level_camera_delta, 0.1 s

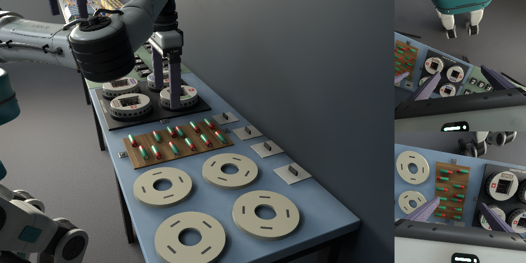R -88 359 816, -2 100 2, -38 -2 93, 128. L -383 198 1041, 0 100 0, -81 0 59, 128. Base. Camera 483, -1 51 86, 100 2 0

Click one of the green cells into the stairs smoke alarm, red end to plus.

R505501501498501498500 L500500500 B500500500
